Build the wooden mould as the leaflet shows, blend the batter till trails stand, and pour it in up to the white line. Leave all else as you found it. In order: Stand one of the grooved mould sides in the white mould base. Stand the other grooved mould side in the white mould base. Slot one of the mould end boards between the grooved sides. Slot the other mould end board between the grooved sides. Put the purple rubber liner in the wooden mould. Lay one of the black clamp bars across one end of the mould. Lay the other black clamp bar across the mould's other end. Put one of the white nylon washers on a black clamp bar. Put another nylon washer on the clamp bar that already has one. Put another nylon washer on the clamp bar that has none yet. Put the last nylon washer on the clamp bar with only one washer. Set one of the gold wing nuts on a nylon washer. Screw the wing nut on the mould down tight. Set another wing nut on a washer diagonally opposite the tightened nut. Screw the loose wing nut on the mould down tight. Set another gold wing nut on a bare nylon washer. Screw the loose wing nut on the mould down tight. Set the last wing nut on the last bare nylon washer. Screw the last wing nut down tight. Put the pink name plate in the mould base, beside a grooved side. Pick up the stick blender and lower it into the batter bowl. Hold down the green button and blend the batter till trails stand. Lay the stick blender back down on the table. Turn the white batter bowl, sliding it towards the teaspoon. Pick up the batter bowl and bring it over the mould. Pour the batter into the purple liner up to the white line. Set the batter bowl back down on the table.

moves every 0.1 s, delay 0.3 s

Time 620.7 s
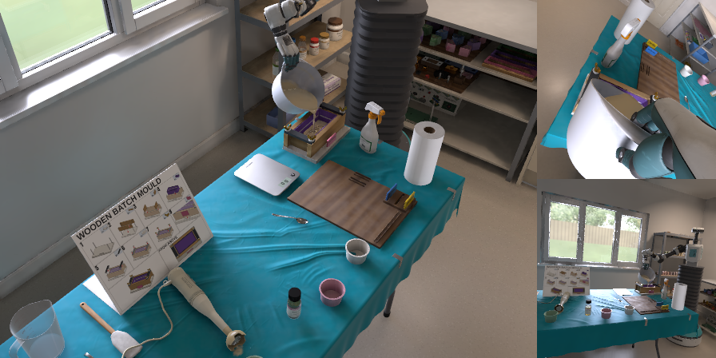C542 R523794755495599510561511422000t515542623i522559625m503554626r487559622l473579609e541760837

hold
hold
hold
hold
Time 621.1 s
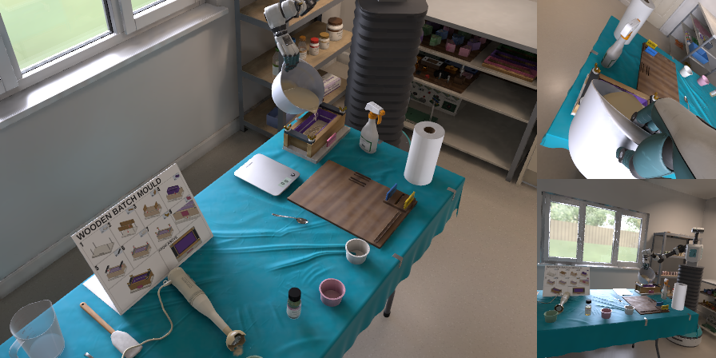C542 R523794754495599510561511422000t515542623i522559625m503554626r487558621l474579609e541760837

hold
R502494500498500500500t503532482m502487493r501493497l499499500
R503493500499500500500
hold
